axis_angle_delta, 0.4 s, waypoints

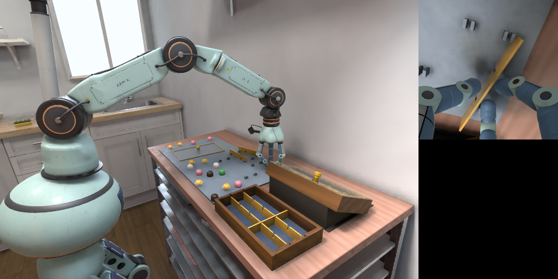R 606 -177 37, -1 0 -100, 97 -24 -1, 19, tips 0 -18 147, 15 9 147, -15 9 147. Base. Camera 28 -789 425, 44 84 -32, 87 -48 -8

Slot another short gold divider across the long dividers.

position: 0.0 0.0 0.0; gripper: 0.1; thumb: 0.0 0.9 0.0; index: -0.8 -0.4 0.0; middle: 0.8 -0.4 -0.1
